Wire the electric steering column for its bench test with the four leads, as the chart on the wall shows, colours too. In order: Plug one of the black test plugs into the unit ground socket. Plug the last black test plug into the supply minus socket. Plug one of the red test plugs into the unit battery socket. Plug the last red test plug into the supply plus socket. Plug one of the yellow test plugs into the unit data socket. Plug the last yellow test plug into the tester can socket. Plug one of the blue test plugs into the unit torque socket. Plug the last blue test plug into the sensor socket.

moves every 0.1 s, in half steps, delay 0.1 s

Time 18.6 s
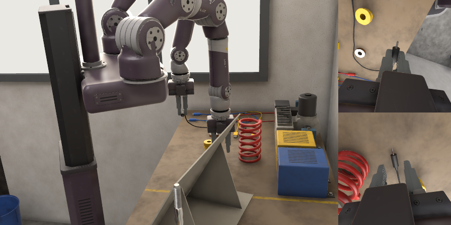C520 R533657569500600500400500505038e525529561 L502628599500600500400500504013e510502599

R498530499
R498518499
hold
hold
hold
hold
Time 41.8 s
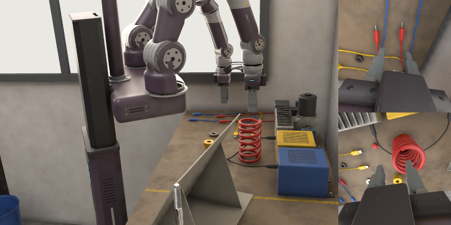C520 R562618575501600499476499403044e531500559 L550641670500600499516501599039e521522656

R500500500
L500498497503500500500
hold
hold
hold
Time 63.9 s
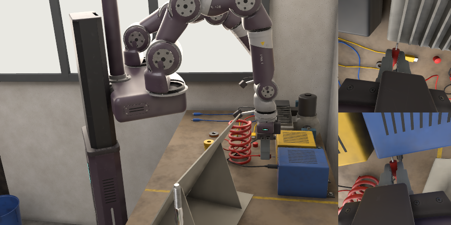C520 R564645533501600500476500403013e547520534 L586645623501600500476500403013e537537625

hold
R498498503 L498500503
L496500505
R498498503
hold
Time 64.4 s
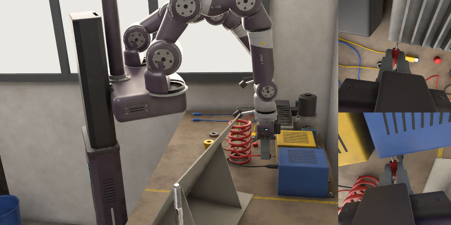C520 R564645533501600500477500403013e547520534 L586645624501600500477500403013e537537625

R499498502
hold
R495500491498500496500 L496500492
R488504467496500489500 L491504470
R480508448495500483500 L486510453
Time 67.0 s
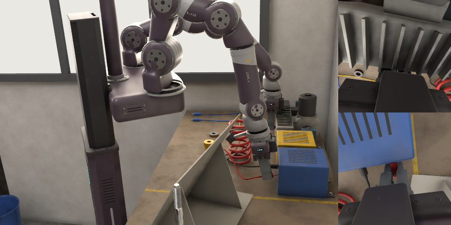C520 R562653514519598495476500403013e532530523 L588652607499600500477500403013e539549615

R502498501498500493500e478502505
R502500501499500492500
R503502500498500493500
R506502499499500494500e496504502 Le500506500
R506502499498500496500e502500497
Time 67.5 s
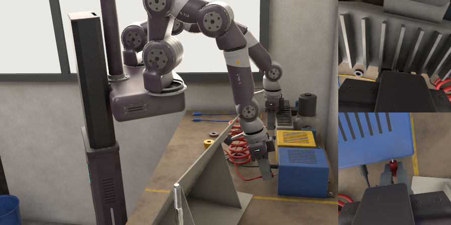C520 R562653514526596494476500403013e527531524 L588652607499600500477500403013e539548615

R510502497e510500497 Le500506500
R512500497
hold
hold
R510498497500500500500
R510498497502500504500
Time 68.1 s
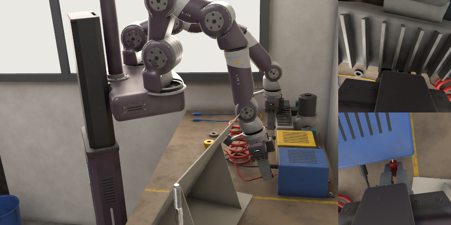C520 R562653514526596493476500403013e528531524 L588652607499600500477500403013e538549615

R508498499502500507500
R508496499502500507500
R507496498503500510500
R507496498503500510500
R507496498503500510500
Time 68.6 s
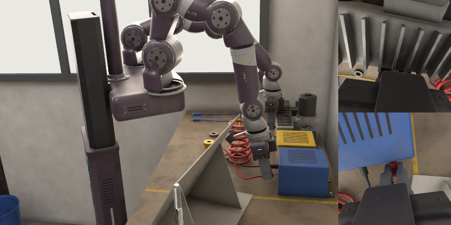C520 R562652514519598495476500403013e534529522 L588652607499600500477500403013e538548615

R507498498503500510500
R507498498502500507500
R508498499502500504500
R512500497
R515500497
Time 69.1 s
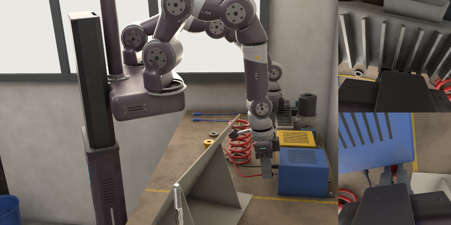C520 R561652514511599498476501403013e542526520 L588652607499600500477500403013e538548615

R515500497498500499500
hold
hold
R503500500 Le506496499
R493500502
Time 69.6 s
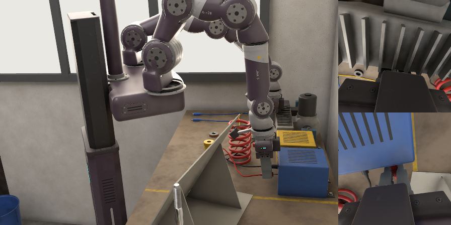C520 R561652514510599498476500403013e543527520 L588652607499600500477500403013e538549615

R493502502498500496500
R497502500498500493500
R503502500497500490500
R506502499497500490500
R506504499499500489500
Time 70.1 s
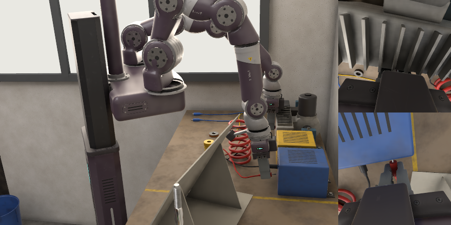C520 R561652514516599496476500403013e535528522 L588652607499600500477500403013e539548615

R506504499497500488500
R506502499497500488500
R504502501496500489500
R506504499496500489500
R504504498497500490500
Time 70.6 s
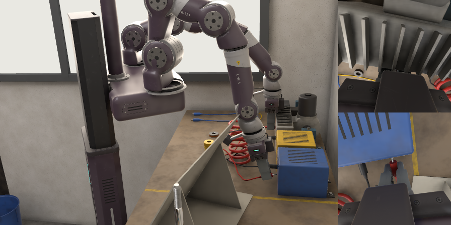C520 R562653514527596493476500403013e527531524 L588652607499600500477500403013e539548615

R504502498499500492500
R504502498499500492500
R507502495
R509502495
R511502493 L515500497501500496500
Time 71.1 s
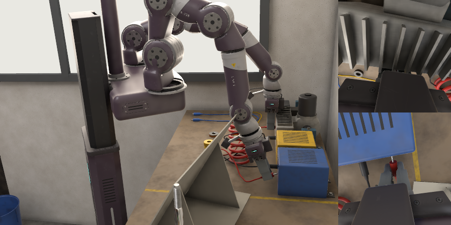C520 R562653515534594491476500403013e527532524 L588652607499600499476499403013e539548615

hold
hold
L511500499
L506500499
L500500500
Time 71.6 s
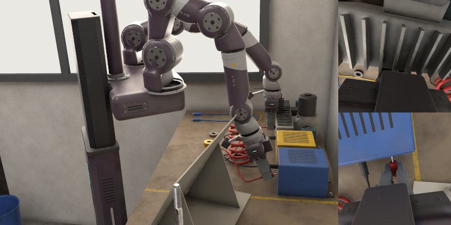C520 R562653515533594492476500403013e527532524 L588652607499600500476499403013e539548615

L496500502
hold
hold
R499502494500500500500 L494488501502500501525
R490502497500500503500e511498496 L494476501e499492502
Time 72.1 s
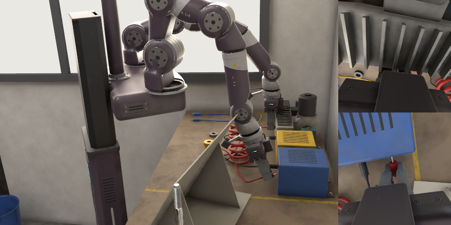C520 R562653515533594492476500403013e527532524 L588652607501600499476499403013e539546615

R488502498503502510500 L494460501
R488500498505502517500e529490492 L492456501e496482502
R494496501505500522500 L485456503
R495496503506498525500 L479460507
R498496503506500525500 L475466508
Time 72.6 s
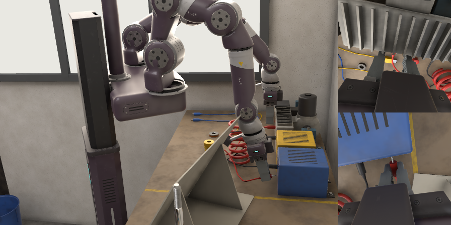C520 R561654514522597495476500403013e532530522 L586643607501600500476500403038e535538616

R496496502506500525500 L474472507
R497496500505500522500 L478478505
R497498500505500517500 L481482505
R497498500503500510500 L486490504
Re512502497 Le511486499
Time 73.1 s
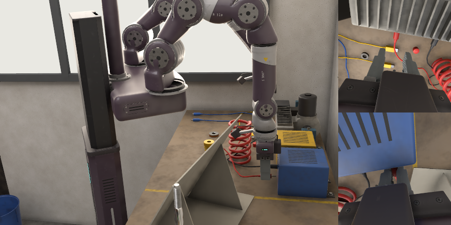C520 R560653514501600500476500403013e549526518 L581636608501600500476500403038e532529616

hold
hold
hold
R507496501 L497498500
R513494500
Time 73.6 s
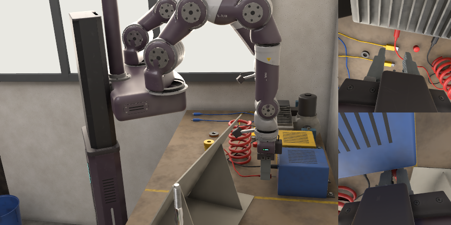C520 R560653514500600500476500403013e551526517 L580636609500600500476500403038e533527616

R517496498
R521498496
R525498494500500497500
R526498493
R525498494
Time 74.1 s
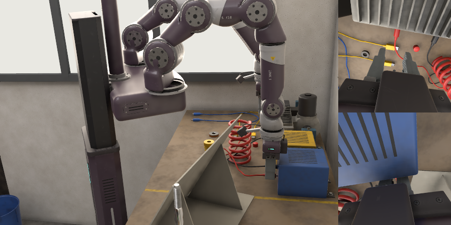C520 R564652514498600500476500403013e554526517 L580635609500600500476500403038e533527616

hold
hold
hold
R511498496
R507498498
R501498498
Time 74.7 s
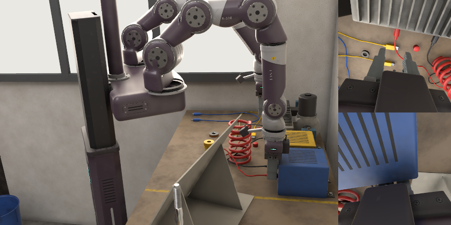C520 R565652514498600500477500403013e554526517 L580635609500600500476500403038e533527616

R497498500
hold
hold
R497498500500500500525 L481502508500528500500
L465506515500560500500
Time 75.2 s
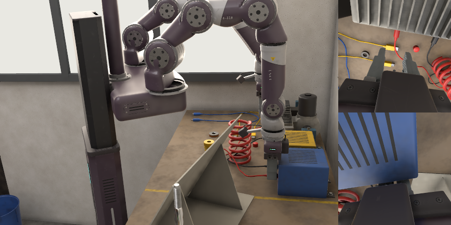C520 R565653514500600500477500403013e554526517 L580636609500600500476500403038e533527616

L455508521500580500500
R497494500 L448510523500590500500
R496476502 L446512526500594500500
R495456503 L445512528500598500500
R485442506 L444510525500596500500
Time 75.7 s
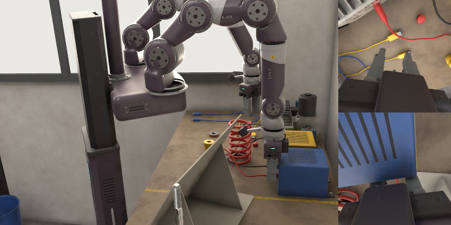C520 R564651514500600500477500403038e553524517 L569639614500600500417500444038e530523619

R471438508 L448510523500592500500
R465446508 L453508521500582500500
R465462508 L463506517500564500500
R478480505 L480504509502536501500
L492502504502512501500
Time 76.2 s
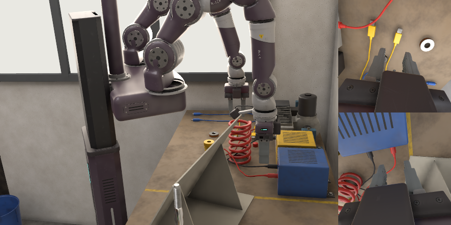C520 R558637515500600500476500403038e545510519 L556641620501600500402501521038e528520622

hold
hold
Re493502502 L497522498
L496546492
L496556492
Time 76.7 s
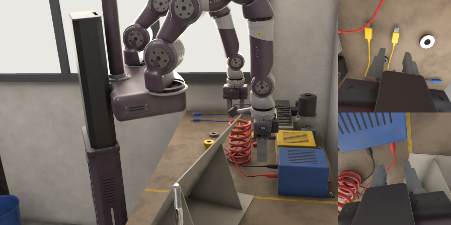C520 R557636515500600500477500403038e544510519 L556644620500600500403500526038e528522622

L501554493
L498550496
L497542498498498499500
L497536500
L497532500
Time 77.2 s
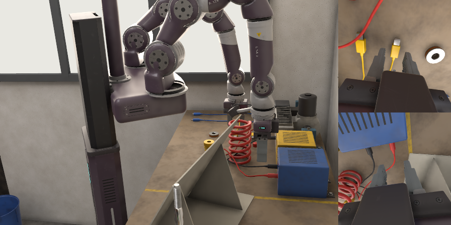C520 R557636515500600500477500403038e544510519 L556658618500600500403500525038e533535620

L497518500
L499504502
hold
hold
L497498500500500500462
hold
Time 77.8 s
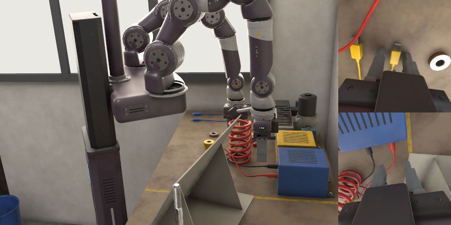C520 R557636515500600500477500403038e544510519 L555663618500600500403500525038e534539620

hold
hold
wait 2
L494472508500504500500
L486446514497510500500
L462442528497522500500
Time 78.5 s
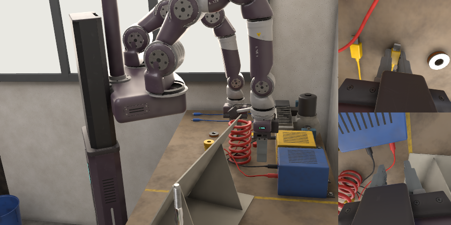C520 R557636515500600500477500403038e544510519 L555661618500600500404500526016e533537621

L436452541499534502500
L423466551502544501500
L415478558502548501500
Re501500498 L416488563499550502500e460482553
Re504500498 L419494569499550502500e448492558
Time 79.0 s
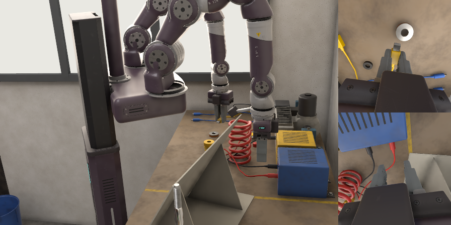C520 R557636516500600500477500403038e544510519 L539650630500600499417500556016e526524630

L425498571500550500500
L435502571500550500500
L445504572500552500500
L454504573499552502500
L464502577500550500500
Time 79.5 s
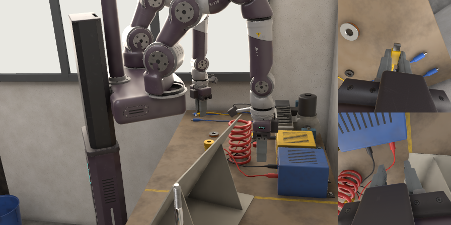C520 R557636516500600500477500403038e545510519 L521650649499600499452500588016e516523648

L469502577500550500500
L476504578503550500500
L482508577503548500500
L486514563502540501500
L488522547502530501500
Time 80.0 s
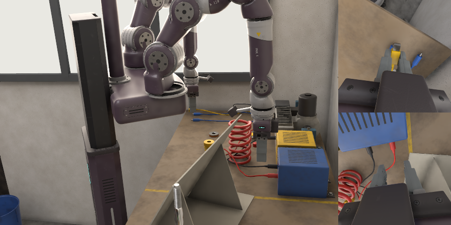C520 R557636516500600500477500403038e545510519 L514651670499600499497501600016e507525665

L493528528501516498500
L496532512501508498500
L499534504
R498498499 L499534502
L500520500
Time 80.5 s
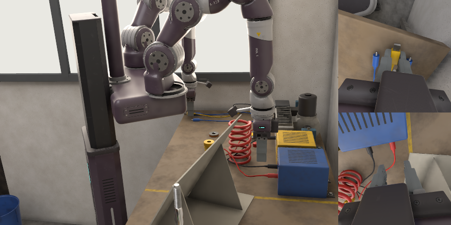C520 R557636516500600500476500403038e545510519 L512660677499600500512500599016e506533671

hold
hold
hold
L497498500500500500512
hold
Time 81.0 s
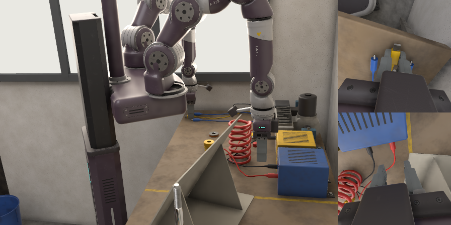C520 R557636516500600500477500403038e544510519 L512663677499600500512500599016e506536671

hold
hold
L498494499
L498470499
L500444497500492500500
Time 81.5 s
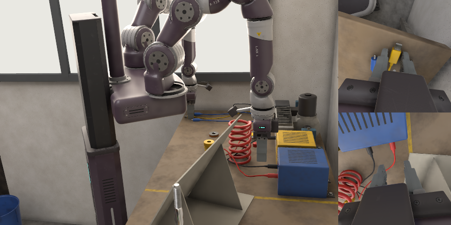C520 R557636516500600500477500403038e544510519 L512661677499600500512500599028e506536671

L503440487500462500500
L509448476500428500500
L512460469500406500500
L513468467500398500500
L517472473500394500500
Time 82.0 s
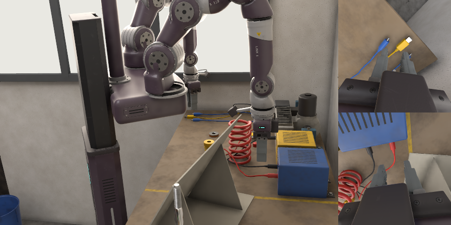C520 R557636516500600500477500403038e544510519 L515648672500600500456499590028e507522666

L519472479500394500500
L521474486498396499500
L523474490498394499500
L522474492499396502500
L523474490500394500500
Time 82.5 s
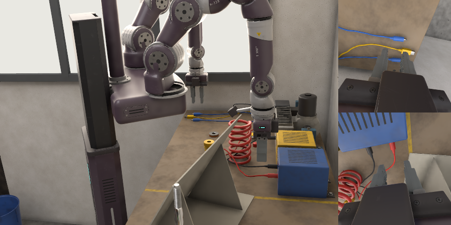C520 R557636516500600500477500403038e544510519 L521640667500600500401500510028e513514662

L518480494500398500500
L512484497500402500500
L509490505500400500500
L505496509500398500500
L504498511500396500500
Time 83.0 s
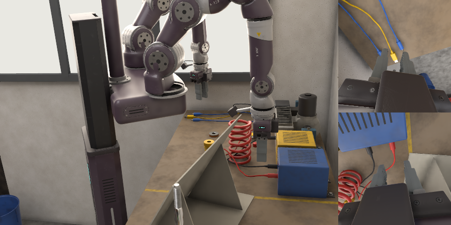C520 R557636516500600500477500403038e544510519 L525636666500600500436500424028e514510660

L503498510500396500500
L501500508500394500500
L501500508502394501500
L501500511502394501500
L497504513500394500500
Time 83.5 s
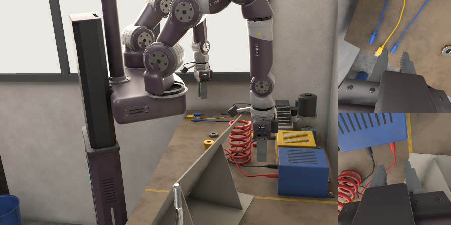C520 R557636516500600500477500403038e544510519 L527636669500600500530500404028e515510662

L495506516500392500500
L492506517500394500500
L491506518500394500500
L492506519502394501500
L493508518502394501500
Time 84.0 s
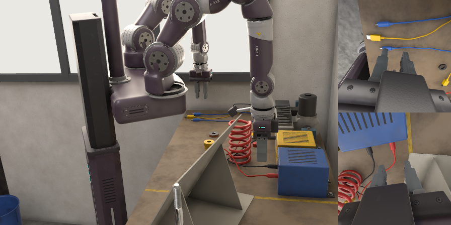C520 R557636516500600500477500403038e544510519 L525638674500600500597500475028e514512666

L493508518502394501500
L492506519501394498500
L491506518501394498500
L492508517500396500500
L493508518502396501500
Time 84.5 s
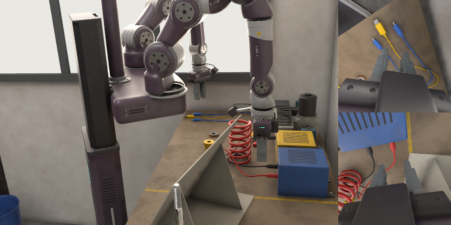C520 R557636516500600500477500403038e544510519 L524640679500600500572500569028e513514670

L495506516502406501500
L493504512500422500500
L494502508500450500500
hold
hold
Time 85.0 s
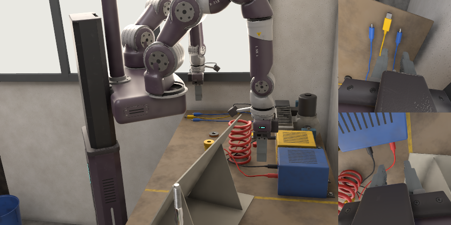C520 R557636516500600500477500403038e544510519 L522642682500600499512501599028e512516673

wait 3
L498498499
hold
hold
L495522503501498498500
L491546508
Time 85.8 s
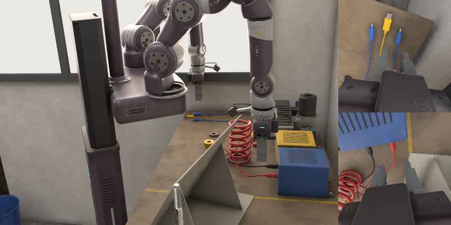C520 R557636516500600500477500403038e544510519 L523642682500600499512501599028e512516673

L490556510
L491554508500498500500
L493546505
L495538503
L496534499
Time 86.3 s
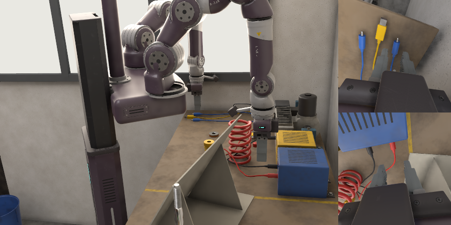C520 R557636516500600500477500403038e544510519 L521656685500600500511500599028e515529679

L498532499
L498520499
hold
hold
hold
